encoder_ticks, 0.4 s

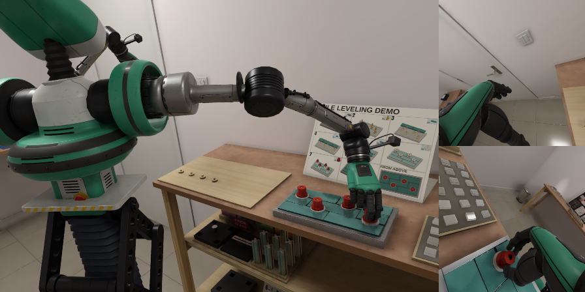R joints 76 94 -121 52 94 -81 137, 67 -769 917, 0 0 -100, -100 -3 0, 27, tips 13 26 124, 24 70 125, 6 66 124, -9 40 62, -21 39 56. L joints 85 19 -49 87 47 -107 47, 548 60 1295, 0 0 -100, -100 0 0, 96, tips 15 12 123, 21 -106 124, 4 -106 125, -13 -107 122, -28 -104 102. Torso joints 374. Base. Camera -705 -555 1412, 92 21 -33, 18 -97 -13
2917,3115,669,2644,3115,1123,3612,27,13,26,124,24,70,125,6,66,124,-9,40,62,-21,39,56,3018,2261,1492,3041,2578,835,2579,96,15,12,123,21,-106,124,4,-106,125,-13,-107,122,-28,-104,102,374,0,0,2048

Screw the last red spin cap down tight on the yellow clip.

2915,3191,714,2777,2976,1173,3560,35,14,22,124,24,71,125,6,71,125,-9,40,65,-21,39,59,3018,2263,1493,3045,2579,833,2580,96,15,12,123,21,-106,124,4,-106,125,-13,-107,122,-28,-104,102,375,0,0,2048
